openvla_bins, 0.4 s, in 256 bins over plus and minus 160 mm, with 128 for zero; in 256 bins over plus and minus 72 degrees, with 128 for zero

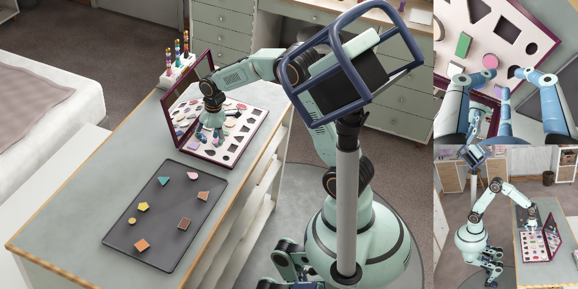R -16 -17 1776, -3 72 70, -40 63 -67, 37, tips 0 -26 147, 23 13 146, -23 13 146. Base. Camera 1272, 2 -72 -69

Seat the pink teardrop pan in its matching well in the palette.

98 171 79 128 120 121 69 128 127 128 128 128 128 128 128 128 128 128 128
